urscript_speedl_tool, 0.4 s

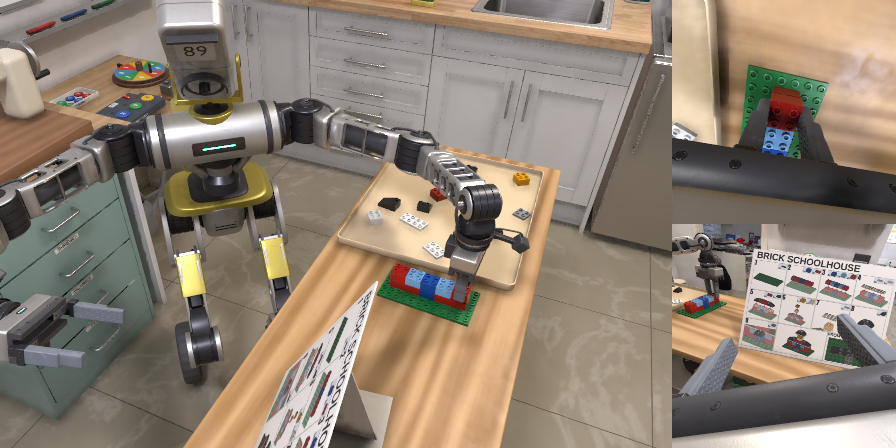R -331 605 520, 99 7 -10, -7 -33 -94, 110. L 254 771 787, 0 100 -1, -44 -1 -90, 31. Base. Camera 818, 0 61 79, 100 -1 0

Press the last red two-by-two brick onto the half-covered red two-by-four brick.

speedl(in_tool([0.000, 0.000, 0.000, 0.00, 0.00, 0.00]), a=5) # right
rq_move(0) # right
speedl(in_tool([0.000, 0.001, -0.007, 0.00, 0.00, 0.00]), a=5) # left
rq_move(253) # left
set_base([0.000, 0.000, 0.000])
